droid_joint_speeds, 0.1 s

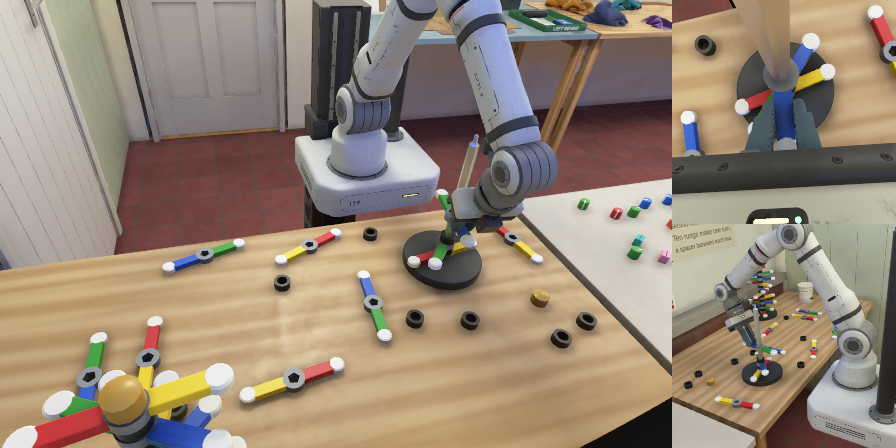R joints -5 26 105 7 78 11, 460 64 1023, -50 8 -86, 16 99 0, 18. Torso joints 520. Base. Camera 983 -379 1522, -73 26 -63, 30 95 5

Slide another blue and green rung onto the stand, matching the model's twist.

[0.00, 0.17, 0.07, 0.01, -0.24, -0.03, 0.88, 0.000, 0.000, 0.000, 0.00]
